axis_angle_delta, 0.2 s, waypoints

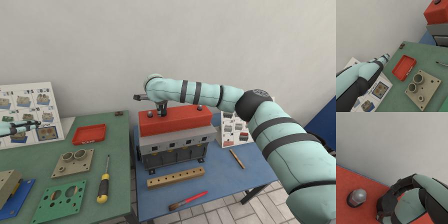R 589 -116 1042, 0 0 -100, 87 -48 0, 36, tips 15 16 104, 20 64 105, 5 66 105. L 438 326 1106, -1 0 -100, -98 21 1, 25, tips 46 -87 63, 22 -120 81, 4 -129 86. Base. Head -14 33. Camera 130 -19 1416, 75 -21 -62, -25 -97 3

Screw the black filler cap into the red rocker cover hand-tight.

right position: -0.1 -0.2 0.1; rotation: -0.43 0.11 -0.89 0.3; gripper: 2.2; thumb: 0.0 0.1 0.0; middle: 0.0 0.0 0.0
left position: -0.1 0.0 0.0; rotation: 0.93 -0.36 0.03 0.1; gripper: 2.4; thumb: 0.0 0.0 0.0
base: 0.0 0.0 0.0
head: 0.0 0.1
